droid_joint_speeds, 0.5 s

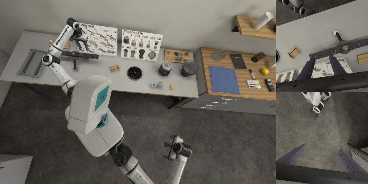R joints 120 90 -100 118 -81 107 -86, 326 -429 256, 1 0 -100, 90 43 0, 128. L joints 101 95 -79 81 85 -112 24, 304 645 269, 1 0 -100, -63 78 -1, 53. Torso joints 390. Base. Camera 101 -162 1218, 31 19 -93, 76 -64 12

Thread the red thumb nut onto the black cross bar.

[0.00, 0.01, 0.01, 0.01, 0.00, 0.01, 0.01, 0.00, 0.00, 0.01, 0.00, 0.00, 0.00, 0.00, -0.01, 0.59, 0.000, 0.081, -0.003, -0.184]
